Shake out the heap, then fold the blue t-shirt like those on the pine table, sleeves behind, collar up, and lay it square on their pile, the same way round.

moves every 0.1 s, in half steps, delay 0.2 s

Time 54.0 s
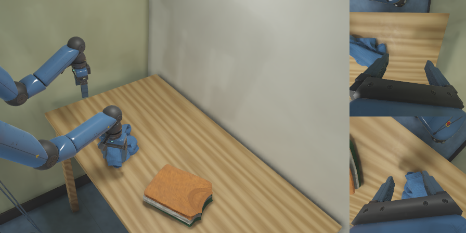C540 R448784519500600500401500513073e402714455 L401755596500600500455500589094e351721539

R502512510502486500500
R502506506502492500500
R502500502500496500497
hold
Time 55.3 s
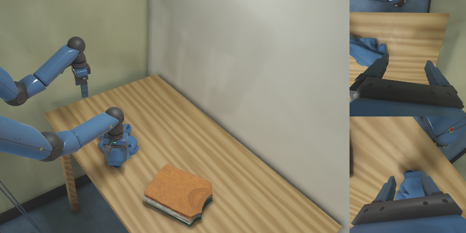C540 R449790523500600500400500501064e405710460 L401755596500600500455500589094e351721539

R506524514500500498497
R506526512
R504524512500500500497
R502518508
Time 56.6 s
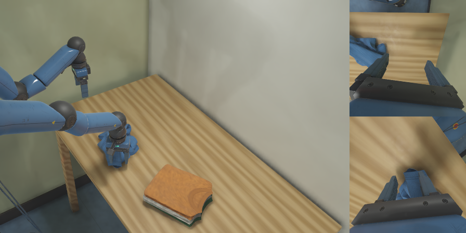C540 R451798527500600500400500501055e414691474 L401755596500600500455500589094e351721539

Re508478512 L500506500
L498504498
hold
L500500500
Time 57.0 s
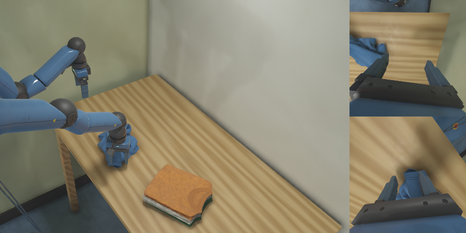C540 R451798527500600500400500501055e416688476 L401756596500600500455500589094e350722539

hold
hold
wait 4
R500500502
R502498504
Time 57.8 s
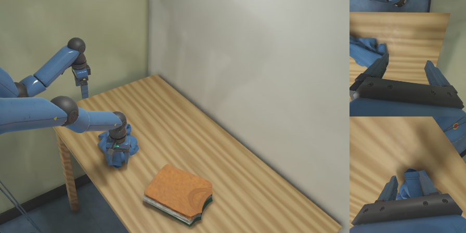C540 R451798527500600500400500501055e416688476 L401756596500600500455500589094e350722539

R504498504
R504494506
R502492504e490526484
R502490502e484540476
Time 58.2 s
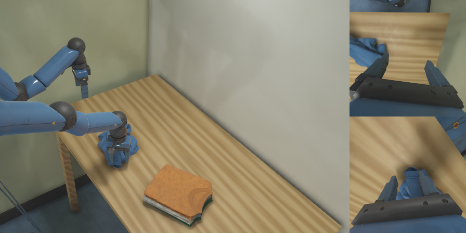C540 R451797528500600500400500501055e414693474 L401756596500600500455500589094e350722539

R498488498e480544472
R496484496e480538474
R496486494e482530476
R496488494e486524480
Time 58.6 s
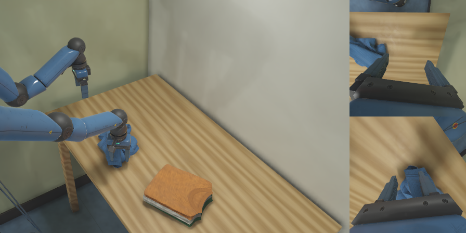C540 R451795528500600500400500501055e410702468 L401756596500600500455500589094e351722539

R496488494e488520484
R496492496e492512488
hold
hold
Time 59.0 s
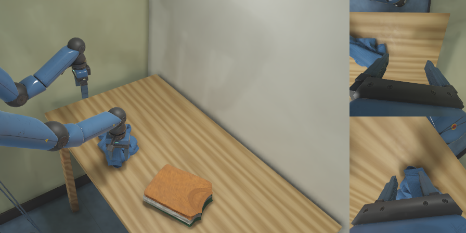C540 R450792527500600500400500501055e408706465 L401756596500600500455500589094e351722539

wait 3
R500498500 L500504500
Re496518494 L500510500e500510500
Re494532490 L498516498e500520500
Re492538488 L500520500e500526500
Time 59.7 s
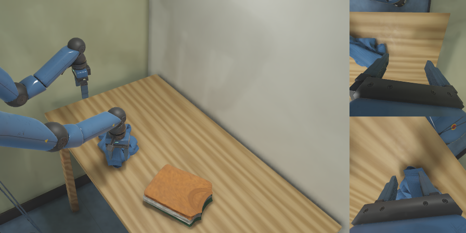C540 R450792527500600500400500501055e408707464 L401757596500600500455500589094e350723539

R500498500e494538490 L500526500e500526500
Re494542490 L500532500e500532500
Re494544492 L500536500e500536500
Re496546492 L500536500e500538500
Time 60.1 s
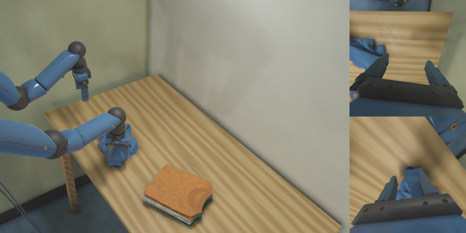C540 R450792527500600500400500501055e406716462 L401762596500600500455500589094e350729539

Re496546494 L500538500e500540500
Re498546494 L500540500e500542500
Re498544496 L500540500e500542500
Re500542498 L500538500e500540500
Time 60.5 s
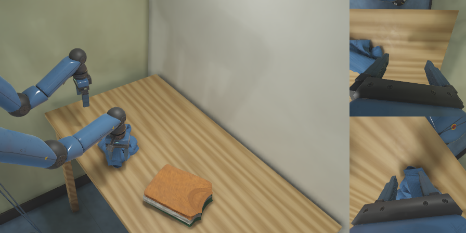C540 R450792527500600500400500501055e405727461 L401771596500600500455500589094e351738539

Re500538498 L498536498e500538500
Re500534500 L498534498e500534500
Re500530500 L500530500e500530500
R500500500e500526500 L500526500e500526500
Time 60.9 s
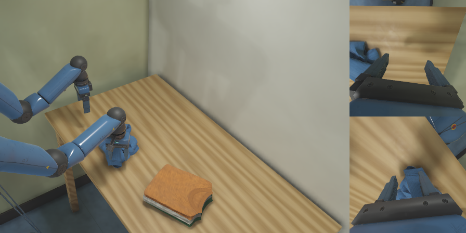C540 R450792527500600500400500501055e405735461 L401780596500600500455500589094e350747539

Re500520500 L500520500e500520500
L500514500e500514500
R500502500 L500508500e500508500
hold
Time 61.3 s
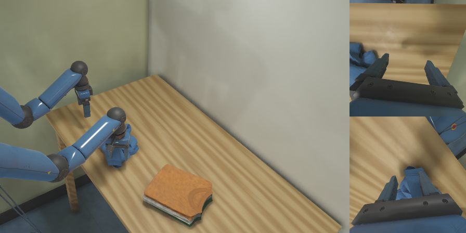C540 R450792527500600500400500501055e405740461 L401785596500600500455500589094e351752539

hold
R500504500
R500508500
R500512500
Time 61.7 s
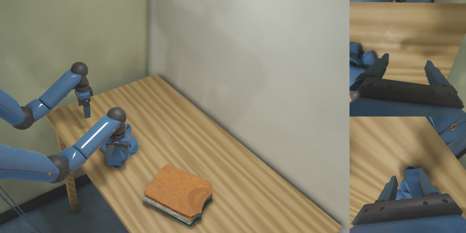C540 R450792527500600500400500501055e405740461 L401786596500600500455500589094e351752539

R500518500
R500520500
R500520502
R500522502502502500500
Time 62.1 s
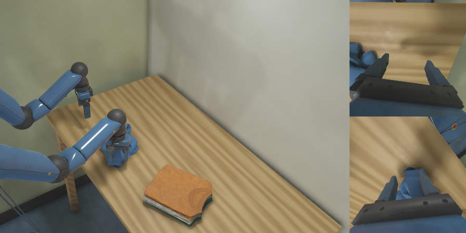C540 R450796527500600499400500501055e405740461 L401786596500600500455500589094e351752539

R500524502
R500524500
R500520502
R500518502
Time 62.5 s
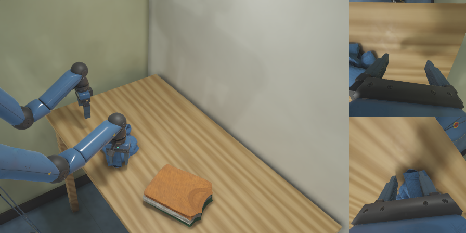C540 R451801527500600500400500502055e406740461 L401786596500600500455500589094e351752539

R500518502
R500514500
R500510500
R500508500
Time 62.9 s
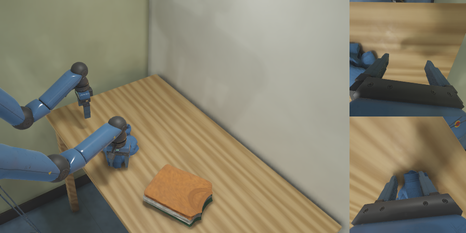C540 R451805527500600500400500502055e406739462 L401786596500600500455500589094e351752539

hold
hold
hold
hold
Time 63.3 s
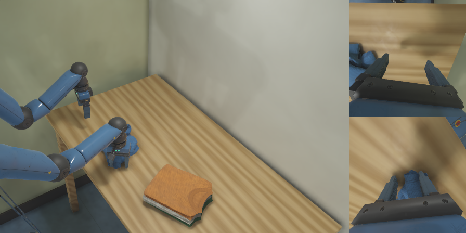C540 R451805528500600501400499502055e406739462 L401786596500600500455500589094e351752539

hold
R500504498498500498494
R500502498498500498486
hold
hold
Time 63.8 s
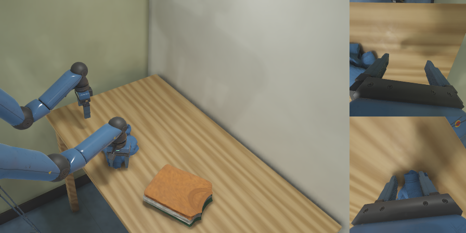C540 R451805528500600500400500502055e406739462 L401786596500600500455500589094e351752539

hold
R500502498500500500500
hold
hold
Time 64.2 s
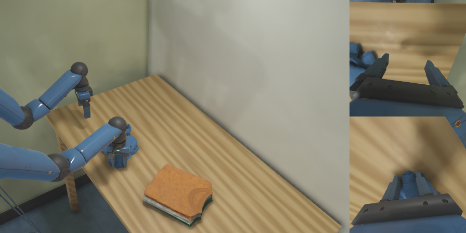C540 R451805528500600500400500502041e406739462 L401786596500600500455500589094e351752539

R500502498500500500491
hold
hold
R500502498500500498491
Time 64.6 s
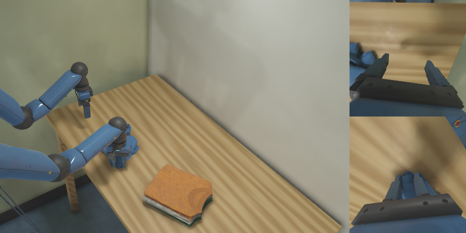C540 R451805528499600501400499502032e406739462 L401786596500600500455500589094e351752539

hold
hold
hold
R500502500498500500492
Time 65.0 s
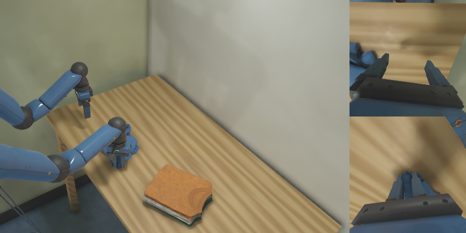C540 R451805528500600501400500502023e406740461 L401786596500600500455500589094e351752539

hold
hold
R500502498
R500502498500500500493
hold
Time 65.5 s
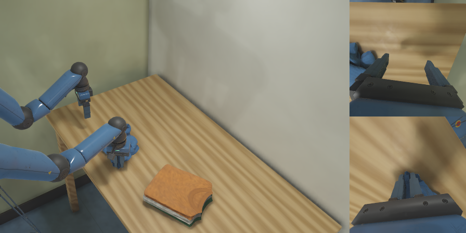C540 R451805528500600500400500502016e406739462 L401786596500600500455500589094e351752539

hold
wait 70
R500494500500502500500
R500484502
R500474502500502500495
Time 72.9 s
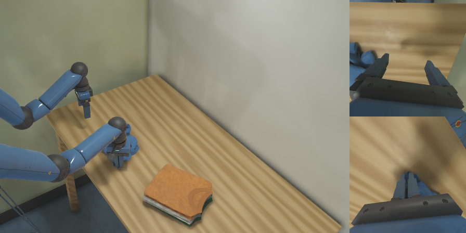C540 R451805528500600500400500502009e406740461 L401786596500600500455500589094e351752539

R500466504500504500500
R498460506500506500500
R498456506500508500500
R498452506500508500500
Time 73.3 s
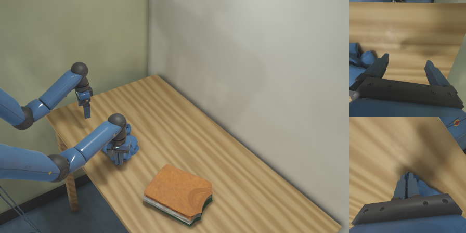C540 R451799528500600501400500505008e406739462 L401786596500600500455500589094e351752539

R500450506500508500500
R500450506498508500500
R500452508500510500500
R500452510504512500500
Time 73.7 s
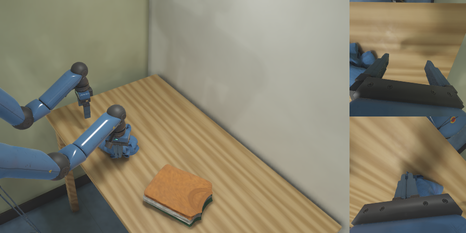C540 R450788530500600501401500511005e406738464 L401786596500600500455500589094e351752539

R500452510506512500500
R500450512508514500500
R500448514510516498500
R502444516510520498500
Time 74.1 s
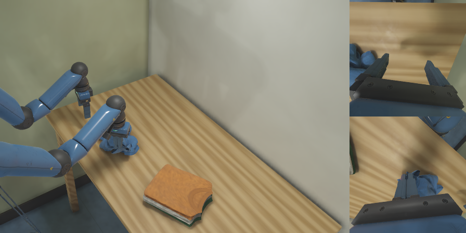C540 R450777532501600504402500519005e407736465 L401786596500600500455500589094e351752539

R502444518512522500500
R502442520514524500500
R504442520516526498500
R504440520516528498500
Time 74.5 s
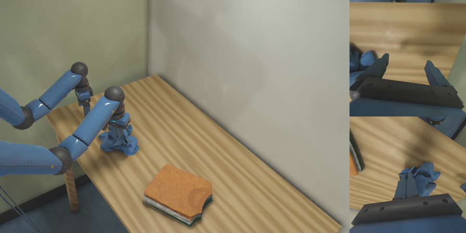C540 R450765536502599512406498534005e408735466 L401786596500600500455500589094e351752539

R502440518516528498500
R502438520518528498500
R504438520518530498500
R504438518518530498500
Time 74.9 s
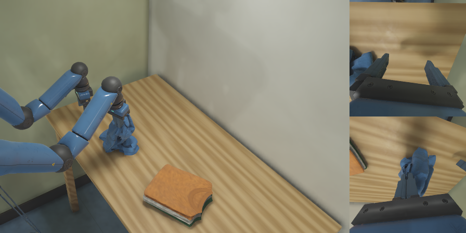C540 R451752540508597523415494553005e408733468 L401786596500600500455500589094e351752539

R502438516518530496500
R502436514516530496500
R504436512516528498500
R504438510516526498500
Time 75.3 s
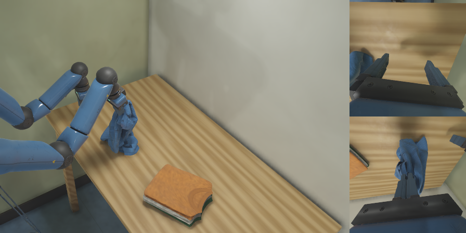C540 R452738544516593534430487570005e408731470 L401786596500600500455500589094e351752539

R502438508516526498500
R500438508518524502500
R498436506522520508500
R498432506524518510500
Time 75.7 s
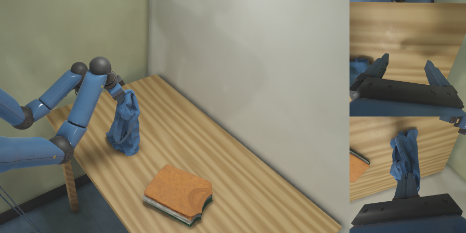C540 R452724546524588541445478581005e409727473 L401786596500600500455500589094e351752539

R500430506524518510500
R500428506524518510500
R498426506526520510500
R498424506526520510500
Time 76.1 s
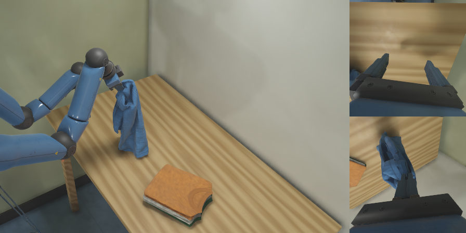C540 R452709548524582552459460582005e412723475 L401786596500600500455500589094e351752539

R500424506526520510500
R500422506526520510500
R500422506526520510500
R500422504528520510500
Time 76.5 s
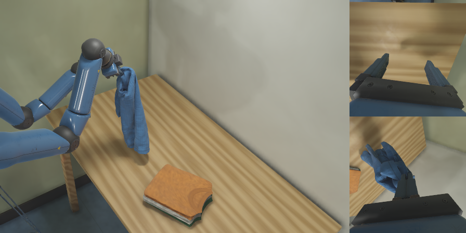C540 R452693549527572563476441577005e414718478 L401786596500600500455500589094e351752539

R500424504526520510500
R500426504524520508500
R500426504524520508500
R500430502524518508500
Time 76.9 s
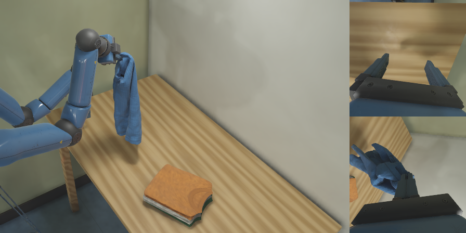C540 R452675550532562572493426567005e416711481 L401786596500600500455500589094e351752539

R502432502524518508500
R502436502522516508500
R502438502520516508500
R502444500520516508500
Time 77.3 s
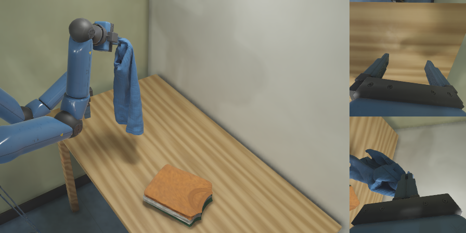C540 R452660551538551577507415552005e416705484 L401786596500600500455500589094e351752539

R500448500518514506500
R500452500516512504500
R500460500514510504500
R500466500512508504500
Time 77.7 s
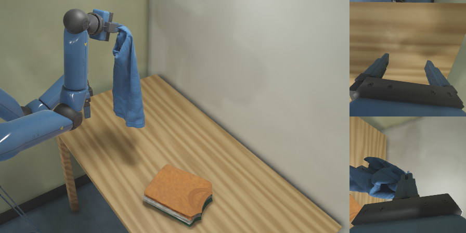C540 R453648551544542579517409539005e416700487 L401786596500600500455500589094e351752539

R500472500510506504500
R502484500506504502500
R500494498
hold
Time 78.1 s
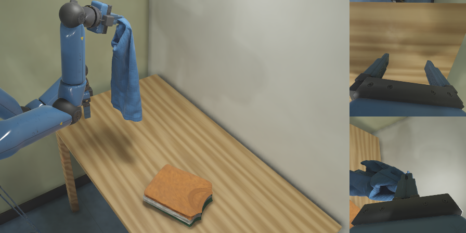C540 R453641552548537580522407530004e415697488 L401786596500600500455500589094e351752539

hold
hold
R500498500
hold
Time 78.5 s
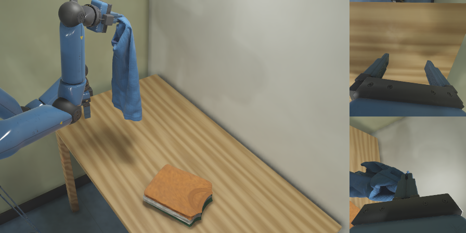C540 R453641552548537580523407530004e415697488 L401786596500600500455500589094e351752539

hold
hold
hold
hold
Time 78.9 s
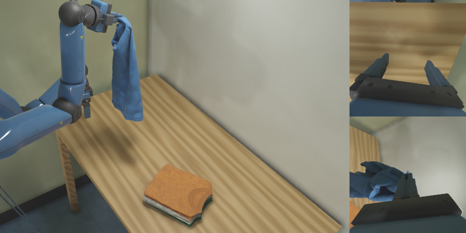C540 R453641552548537580522407530004e415697488 L401786596500600500455500589094e351752539

hold
hold
hold
hold
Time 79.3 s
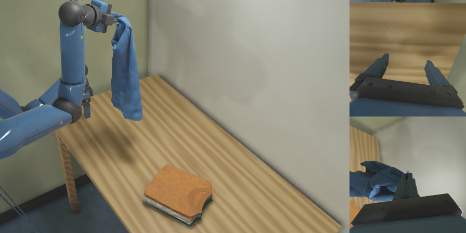C540 R453641552548537580522407530004e415697488 L401786596500600500455500589094e351752539

hold
hold
hold
R500500498
